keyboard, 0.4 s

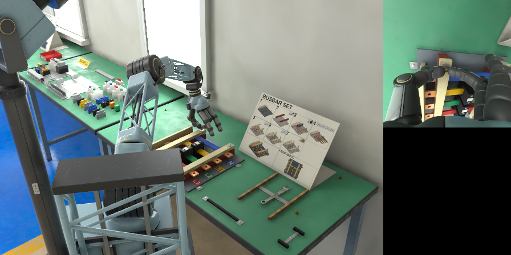R 13 990 1738, 15 98 -15, 71 -21 -67, 5, tips 0 -17 159, 30 95 177, 0 12 161, -30 94 176. Base. Camera 1066, -2 49 87, 100 4 0

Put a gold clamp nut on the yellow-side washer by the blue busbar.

> a2 r2 q23 z3 thumb 0 -7 3 middle 0 9 5
